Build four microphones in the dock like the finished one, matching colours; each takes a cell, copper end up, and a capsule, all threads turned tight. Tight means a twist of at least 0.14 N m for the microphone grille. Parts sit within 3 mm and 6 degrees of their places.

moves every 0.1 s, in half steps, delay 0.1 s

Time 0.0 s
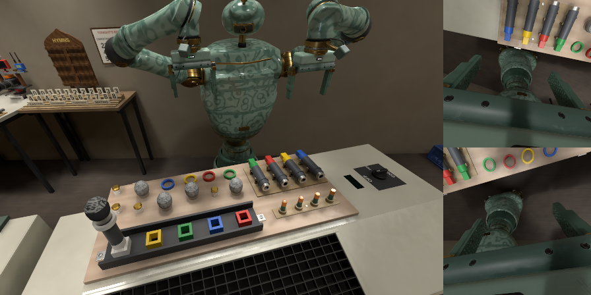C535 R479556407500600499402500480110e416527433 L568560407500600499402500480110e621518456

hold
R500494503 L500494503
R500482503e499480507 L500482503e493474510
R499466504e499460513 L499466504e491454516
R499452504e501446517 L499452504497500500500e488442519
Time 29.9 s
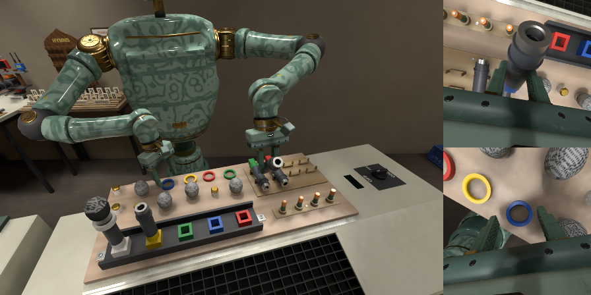C535 R450624379518598488447500415063e368564378 L527599357510592461403500476032e573531429

L418482442464500492500
L419482443463500490500
L418482442461500492500
L419482443461500492500
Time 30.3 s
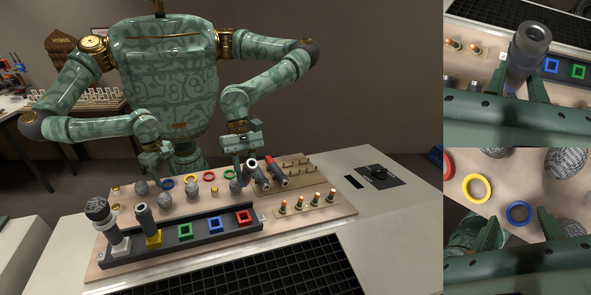C535 R450623379518598488447500415063e368564378 L512596346514580441403500476032e563534417

L418484444463500490500
L421492447463500490500
L436518455464500492500e435544462
L456544468470500491500e444552476
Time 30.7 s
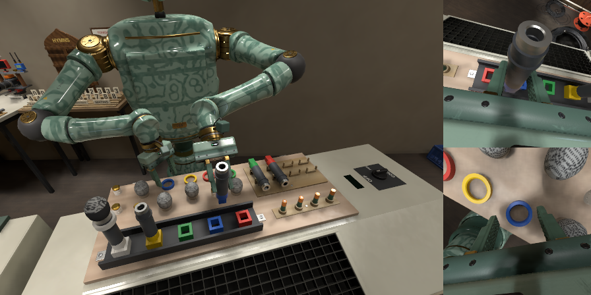C535 R450623379518598488447500415063e368564378 L495597334519559421403499476032e549541407

L477546484480500495500e464546489
L491536498490500496500
L501522501
L500508500499500499500
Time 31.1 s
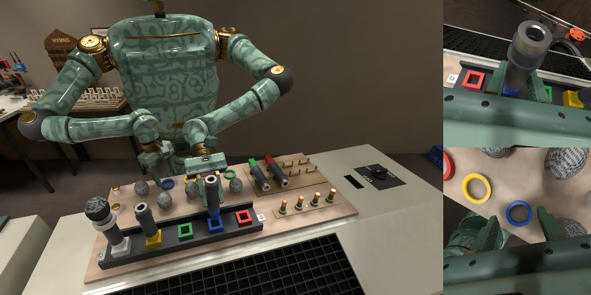C535 R450623379518598488447500415063e368564378 L493603333521553418403500476032e544548405

hold
hold
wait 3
L501502499
L501506496499498499500
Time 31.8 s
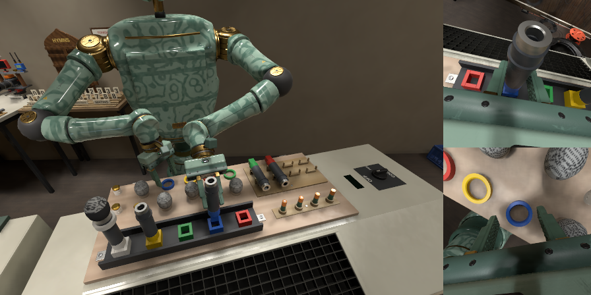C535 R450623379518598488447500415063e368564378 L493603333521553417403500476032e543548405

L501506493499496499500
L501504493
L503504494500496500500
L501508499
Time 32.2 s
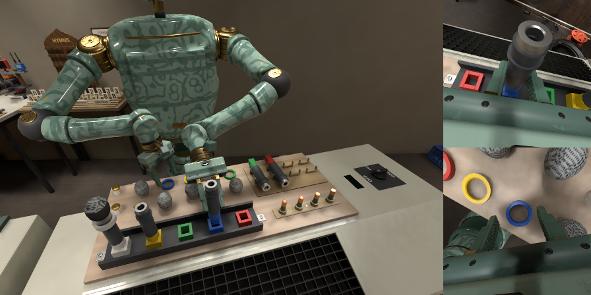C535 R450623379518598488447500415063e368564378 L494605331523552418404500474032e542550405

L500510500
L499510501
L499510501
L500496500
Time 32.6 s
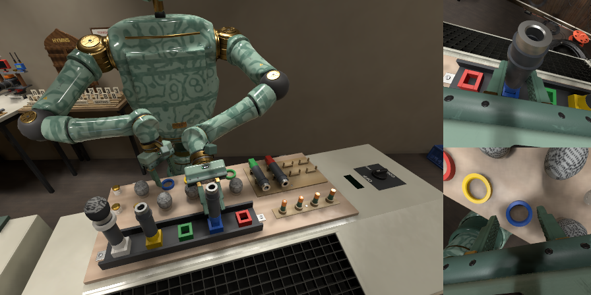C535 R450623379518598488447500415063e368564378 L494607331523552418404500473032e541552405

hold
L501492501
hold
hold
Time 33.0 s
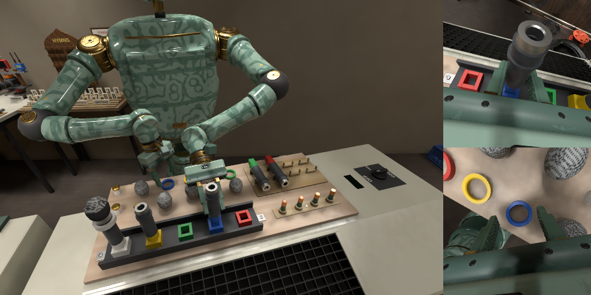C535 R450623379518598488447500415063e368564378 L494607331524552418404500473032e541551405

hold
L499492501
L499486501
L500488500
L500494500
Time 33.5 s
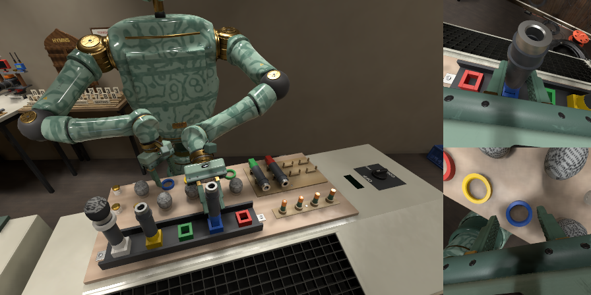C535 R450623379518598488447500415063e368564378 L494605331523552418404500473032e542550405

hold
hold
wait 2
L500502500500498500500
L500506500
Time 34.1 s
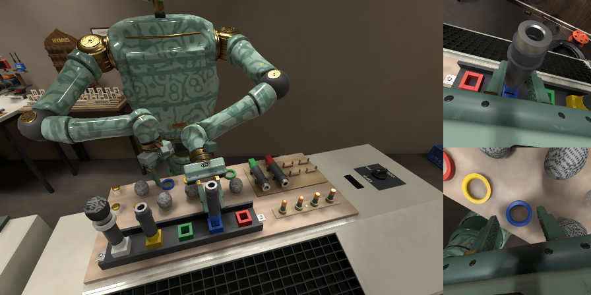C535 R450623379518598488447500415063e368564378 L494605331524552418404500472032e541551405

L500508503
L500510503
L501510501
L499498501
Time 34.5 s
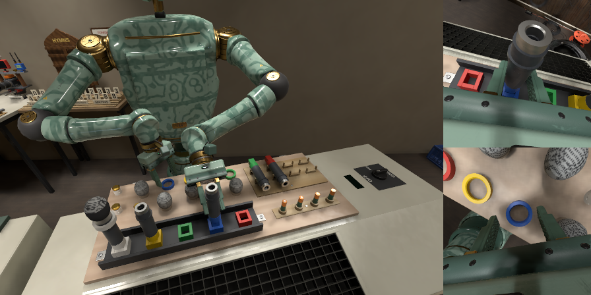C535 R450623379518598488447500415063e368564378 L494607331524552418404500472032e541552405

L500494500
hold
hold
hold
hold
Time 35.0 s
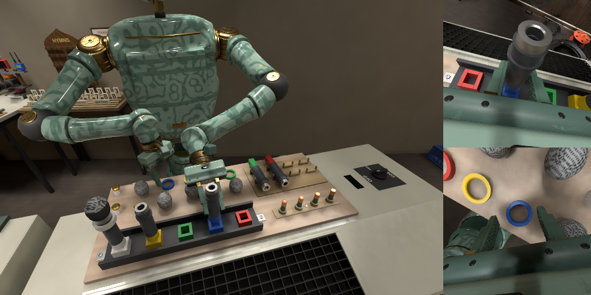C535 R450623379518598488447500415063e368564378 L494607331524552418404500472032e541552405

L500494500
L500490500
L500488500
L500490503
hold
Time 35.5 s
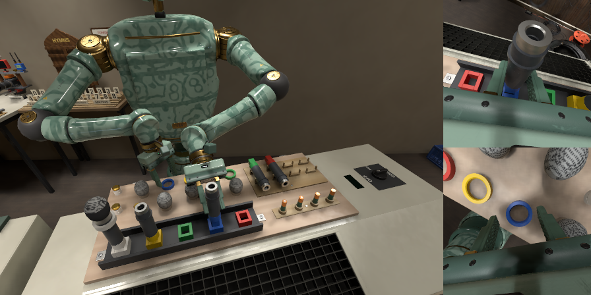C535 R450623379518598488447500415063e368564378 L494605331524552418404500472032e541551405

L500496500
L500496500
hold
hold
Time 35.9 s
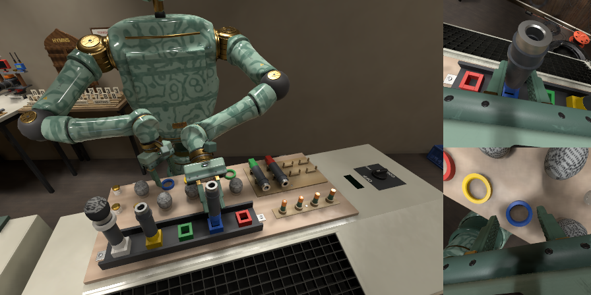C535 R450623379518598488447500415063e368564378 L494605331524552418404500472032e542551405

hold
L500500500
L500502500500498500500
L500506500
L500508500
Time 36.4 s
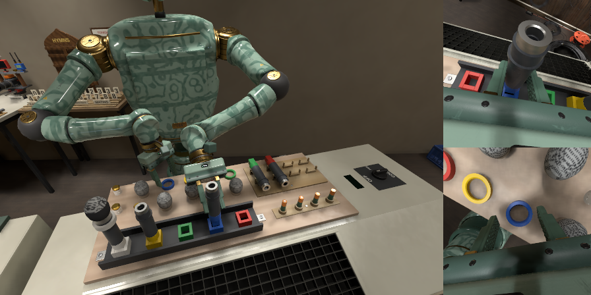C535 R450623379518598488447500415063e368564378 L494606331525552419404500471032e541552405

L499510501
L499510501
L500512500
L500498500
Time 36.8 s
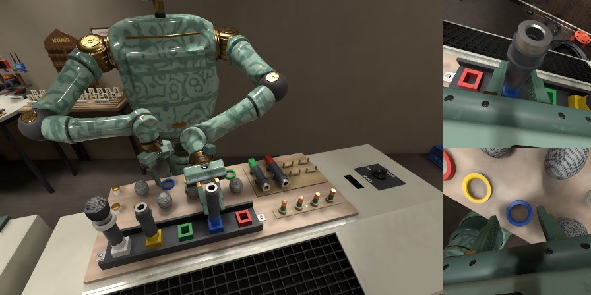C535 R450623379518598488447500415063e368564378 L494608331525553419404500471032e540553405

hold
hold
L500498500
L500498500
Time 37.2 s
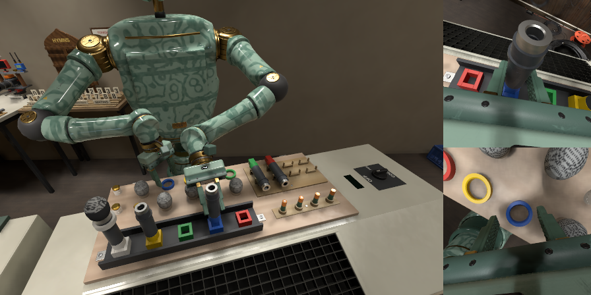C535 R450623379518598488447500415063e368564378 L494607331525553419404500471032e541553405

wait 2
L501494499
L501490499
L501488499
L500490503
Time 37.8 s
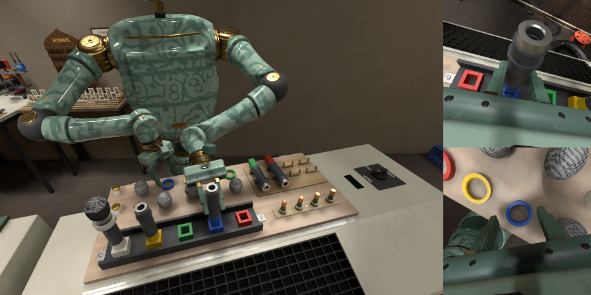C535 R450623379518598488447500415063e368564378 L494606330525552419404500471032e541552405

hold
L499494501
hold
hold
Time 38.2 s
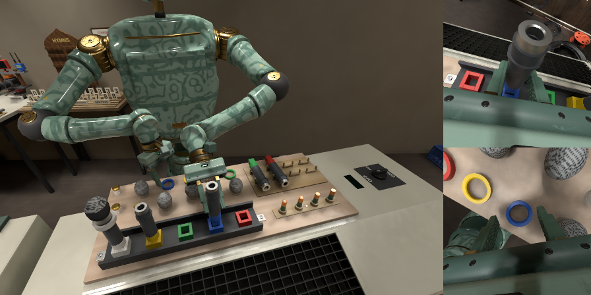C535 R450623379518598488447500415063e368564378 L494605330525552418404500471032e541552405

hold
L500500503
L499502504
L497504506
L497508503
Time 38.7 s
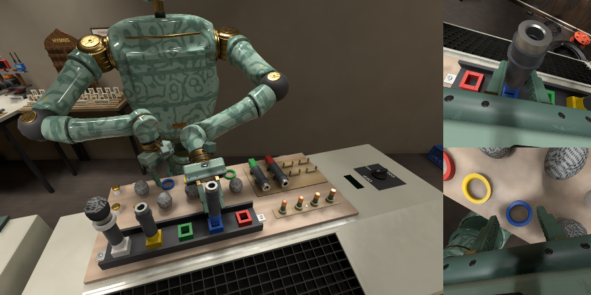C535 R450623379518598488447500415063e368564378 L494605331525552419404500471032e541552405

L499510501
L500510503
L500510503
L500512503
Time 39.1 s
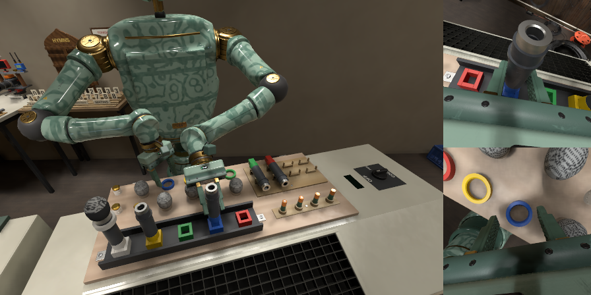C535 R450623379518598488447500415063e368564378 L494608331525552418404500471032e541554405

L499510501
L499508501
L500508503
L500510503
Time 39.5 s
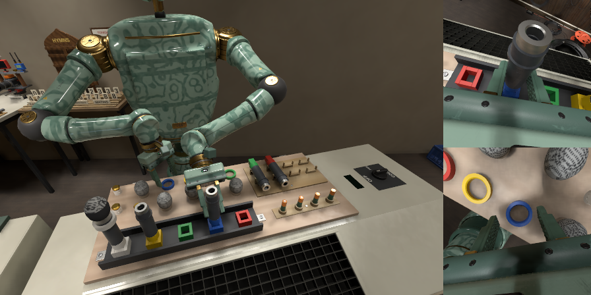C535 R450623379518598488447500415063e368564378 L494610331525552418404500471032e540555406

L500512503e496500499
L500510503
L499508501
hold
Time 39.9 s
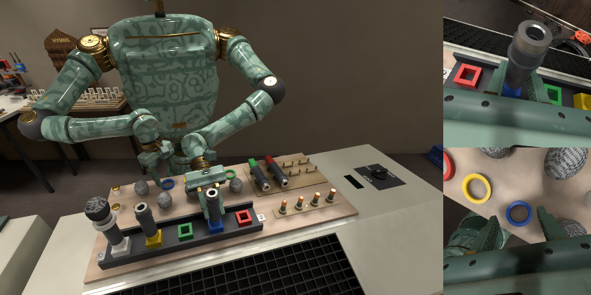C535 R450623379518598488447500415063e368564378 L494612331525552418404500471032e539555406

L500498500500500500500
L500498500501500501500
hold
hold
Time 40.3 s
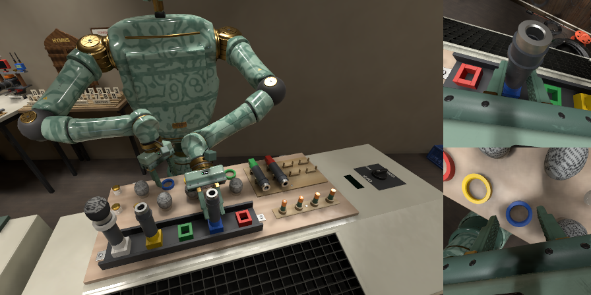C535 R450624379518598488447500415063e368564378 L494612331525552418404500471032e539555406

hold
hold
R499512499 L500500503500500500517
R499524499
R499528499
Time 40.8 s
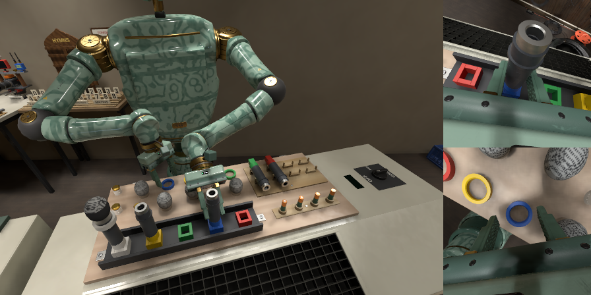C535 R450625378518598488447500415063e368566379 L494612331525552418404500471049e540556406

R500524500
R500516500
R500508500
hold
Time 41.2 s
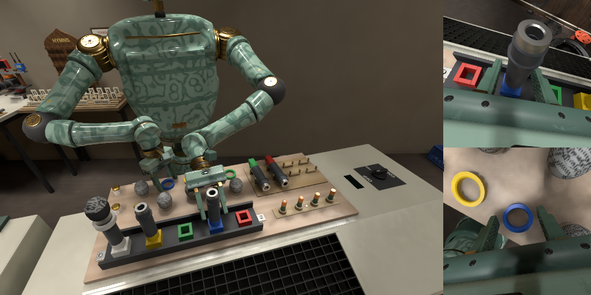C535 R450630378518598488447499415063e368567380 L494612331525552418404500471049e540556406

hold
R500498500500500500460
R500500500500500500460
R500500500500500500460
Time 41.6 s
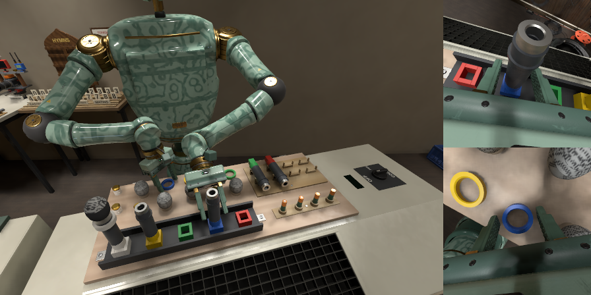C535 R450630378518598488447500415046e368568380 L494612331525552418404500471049e540556406

R500500503500500500490
R499500501500500500490
R500500500500500500490
R500500500
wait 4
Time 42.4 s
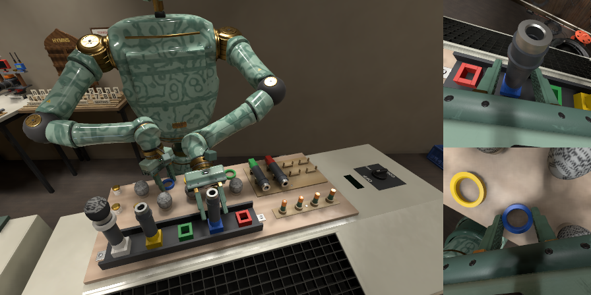C535 R450630378518598488447500415046e368568380 L494612331525552418404500471049e540556406

L495492512
R500498500 L494482527
R500486500 L500472551504500501500
R501466501 L514468567510500504500e545484519
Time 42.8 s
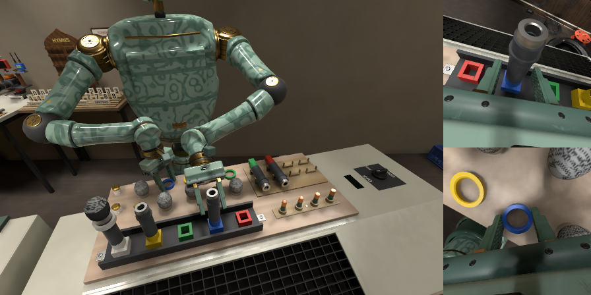C535 R450629378518598488447500415046e368567380 L493609337525553419404500471049e543556407

R503438500 L544480570522502506500e568468529
R511416497 L577494564530502509500e586458546
R536414487 L595504556534502510500e589454557
R562420473 L601506549536502508497e585450564
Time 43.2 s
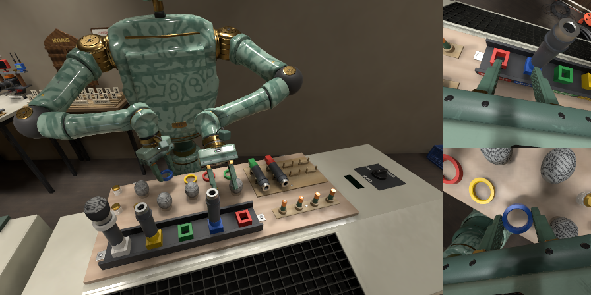C535 R453613377519597488447500415046e371558374 L507607351520569430404500473049e559548416

R578432462 L605508536537502510500e574452565
R581436452 L607506525537502510496e562452562
R577446443 L607506508534502510500
R573452431 L606504494534502510496
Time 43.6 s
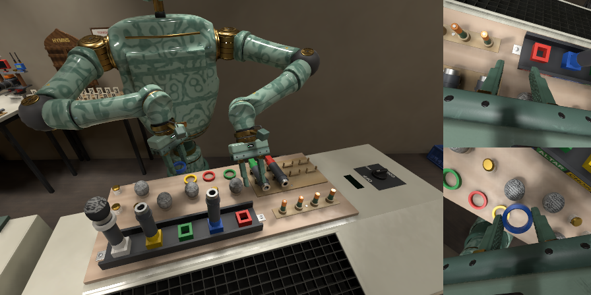C535 R469600367518598489447500415046e387550369 L529608356513585450403500475043e572538429

R569458422 L605504482534502510500
R565462413 L604502475533502508496
R562466411 L596504474529502507500
R561466412 L582506478524502506500
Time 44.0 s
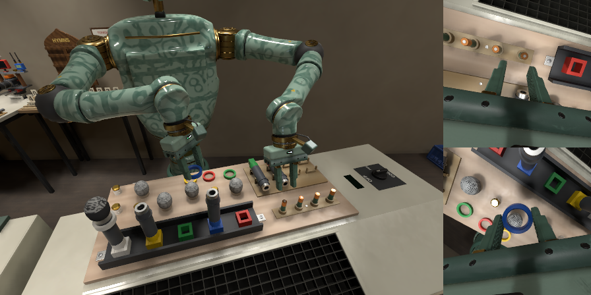C535 R484592350518598489447500415046e403544369 L551609351507595471403499476035e574535431

R558468415 L553514489516502504500
R552474423 L524520495507502501500
R532492450 L506516500503500500500
R513512477 L501506501
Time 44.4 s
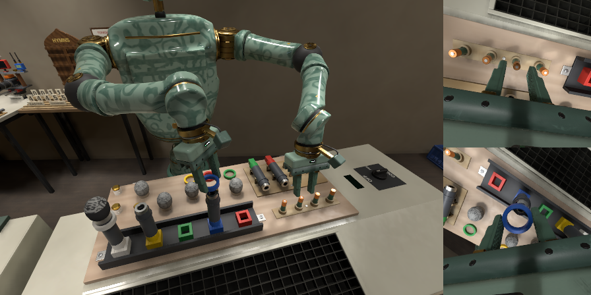C535 R494587335518598489447500415046e419539373 L558613349504598479403499477035e572537428

R504516490 L499500501
R500508494499500499500
hold
hold
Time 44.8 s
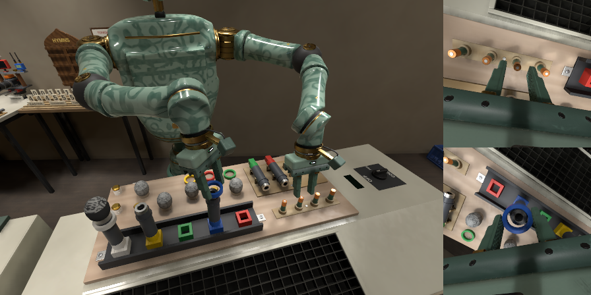C535 R495589333519598488447500415046e420540373 L558613349505598479403499477035e572537428

R499500501
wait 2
R496502502
R493504502
R496508502
R499510501
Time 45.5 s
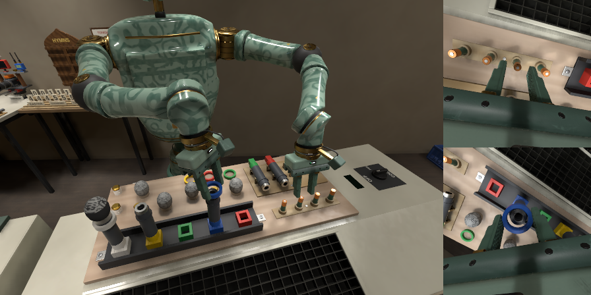C535 R494590334519598488447500415046e419541373 L558613349505598479403499477035e572537428

R501510501
R500510500
R499510501
R499510501
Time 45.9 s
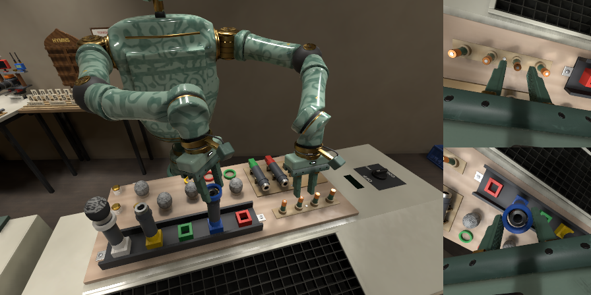C535 R494593334519598488447500415046e419543373 L558613349505598479403499477035e572537428

R499510501
R499512501
R500510500
R500510500
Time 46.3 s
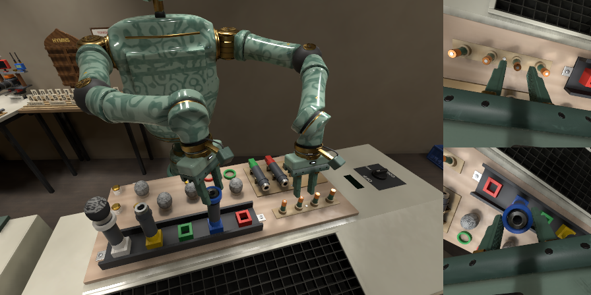C535 R494595333518598488447500415046e420544374 L558613349505598479403499477035e572537428

R500510503
R499510501
R499510501
hold
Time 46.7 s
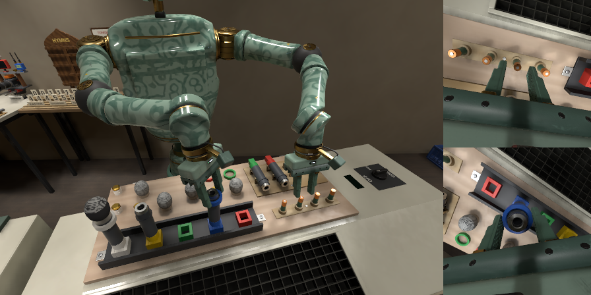C535 R494597334519598488447500415046e420545374 L558613349505598479403499477035e572537428

R500498500
hold
hold
hold
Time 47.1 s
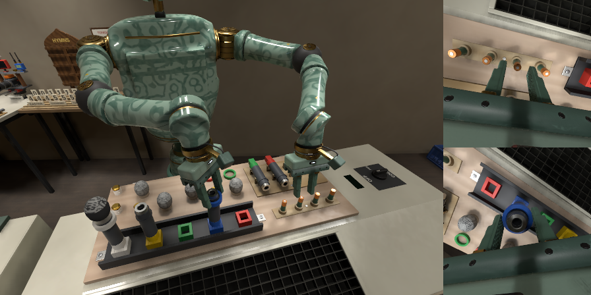C535 R494597333519598488447500415046e420545374 L558613349505598479403499477035e572537428

hold
R499500501
R499500501500500500518
L499506501
L497518500
L496524499
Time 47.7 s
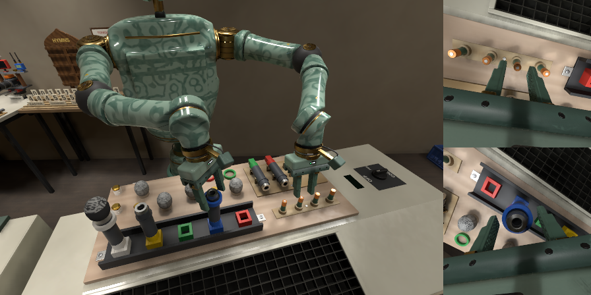C535 R494597334519598488447500415064e420545374 L558614349505598479403499477035e571538428

L499524499
L500516500
L499508501
hold
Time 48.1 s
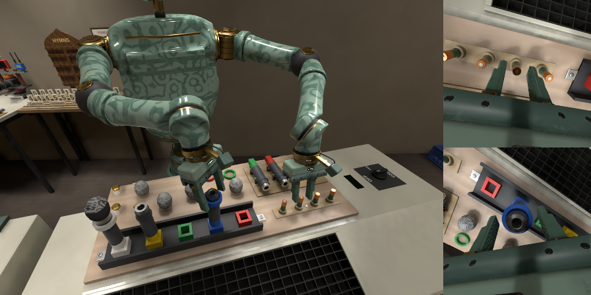C535 R494597333519598488447500415064e420545374 L558618349505598479403499477035e570540427

hold
L501500501500500500466
hold
hold
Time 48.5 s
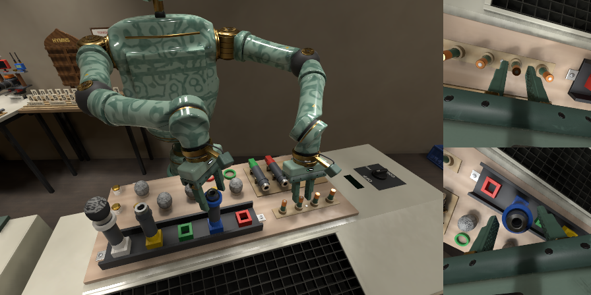C535 R494597333519598488447500415064e420545374 L558619349505598479403499477013e570540427

hold
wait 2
R501484501 L500484500
R499470504 L497466500
R490464523500500503500 L493438499
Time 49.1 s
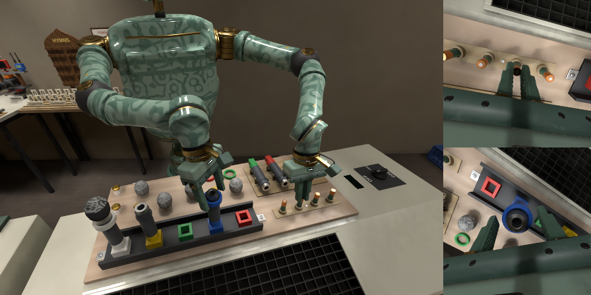C535 R494595334518598488447500415064e419544373 L558617349505598479403499477013e571539427

R481472545502500504500 L483420498
R471498571503500506500 L451422488
R463526591505500507500 L420438481
R458540600505500507500 L403450476e467466456
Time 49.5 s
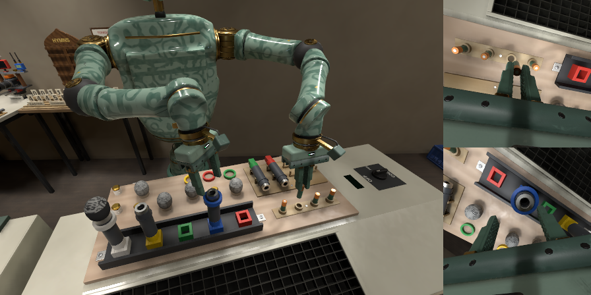C535 R490593345516598489447499415064e410545371 L551602347505598478403499477013e570532425

R457542601505500507500 L400454476
R457544601506500508500 L400452476
R456548598506500508500 L400452476
R453560590508500510500 L401452475
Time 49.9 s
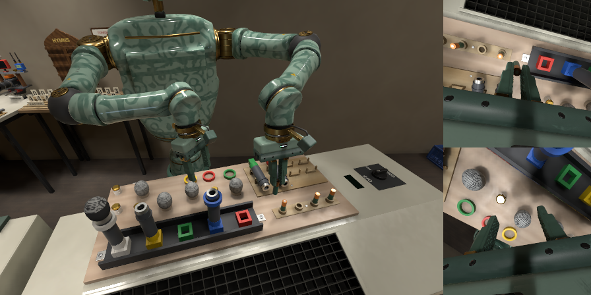C535 R481601365511599492447499415064e402549370 L530592342505598479403500477013e560525415

R453570579509500511500 L401452475
R454576566510500512500 L401452475
R460576553509500511500 L403454476
R475560534506500508500 L406456479
